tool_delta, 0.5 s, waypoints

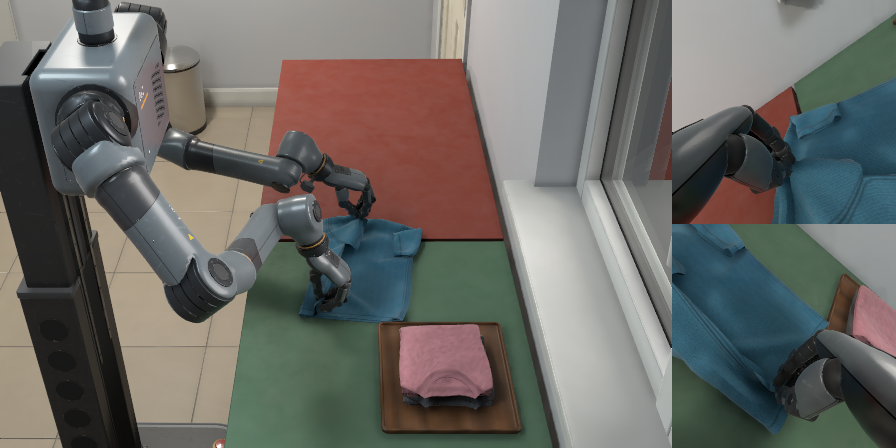R -47 1187 1410, -33 94 4, 94 34 -11, 0, tips 16 45 120, 24 57 124, 6 60 124, -13 54 121. L 33 1159 1668, 15 99 2, -97 16 -17, 0, tips 17 -47 120, 24 -54 124, 6 -57 124, -13 -52 121. Base. Camera 1224, -1 58 81, 100 1 0

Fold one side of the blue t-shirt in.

R500501500500500500500t504516493i499487495m500494498r500501500 L502497504501500500500t503483492i499513495m500507497r500500500 B500500500
